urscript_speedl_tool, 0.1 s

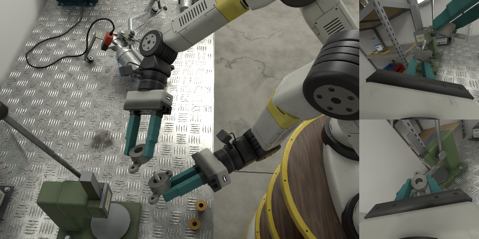R -104 648 393, -17 39 -91, -84 43 34, 47. L -42 718 324, -89 14 -44, -33 48 81, 18. Camera 848, -1 80 60, 100 2 0

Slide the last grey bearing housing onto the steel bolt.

speedl(in_tool([0.011, -0.092, 0.055, 0.05, 0.02, 0.04]), a=5) # right
rq_move(169) # right
speedl(in_tool([0.000, 0.000, 0.000, 0.00, 0.00, 0.00]), a=5) # left
rq_move(254) # left
